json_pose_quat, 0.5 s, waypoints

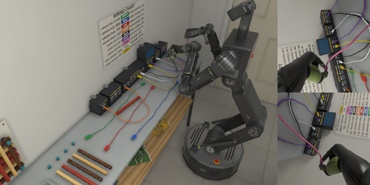R 472 -274 1053, 60 -57 -56, 68 73 -1, 0, tips 15 36 124, 16 57 126, 7 45 62, -10 43 56, -22 42 51. L 461 123 1055, 58 59 -56, -72 70 0, 0, tips 15 -37 123, 16 -59 125, 6 -45 62, -10 -43 56, -22 -42 51. Base. Camera -128 1506 1911, 41 -67 -62, -86 -51 -1
{"right": {"position": [0.472, -0.274, 1.053], "rotation": [0.433, 0.322, 0.823, -0.177], "gripper": 0.000, "thumb": [0.015, 0.036, 0.124], "index": [0.016, 0.057, 0.126], "middle": [0.007, 0.045, 0.062], "ring": [-0.010, 0.043, 0.056], "little": [-0.022, 0.042, 0.051]}, "left": {"position": [0.461, 0.123, 1.055], "rotation": [0.430, -0.343, 0.815, 0.183], "gripper": 0.000, "thumb": [0.015, -0.037, 0.123], "index": [0.016, -0.059, 0.125], "middle": [0.006, -0.045, 0.062], "ring": [-0.010, -0.043, 0.056], "little": [-0.022, -0.042, 0.051]}, "base": [0.000, 0.000, 0.000]}

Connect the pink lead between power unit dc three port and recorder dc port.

{"right": {"position": [0.506, -0.284, 1.064], "rotation": [0.421, 0.196, 0.880, -0.105], "thumb": [0.018, 0.060, 0.114], "index": [0.021, 0.033, 0.115], "middle": [0.007, 0.045, 0.063], "ring": [-0.011, 0.043, 0.055], "little": [-0.021, 0.042, 0.051]}, "left": {"position": [0.498, 0.004, 1.068], "rotation": [0.422, -0.219, 0.873, 0.112], "thumb": [0.018, -0.060, 0.114], "index": [0.019, -0.038, 0.116], "middle": [0.006, -0.045, 0.063], "ring": [-0.010, -0.043, 0.055], "little": [-0.021, -0.042, 0.051]}}
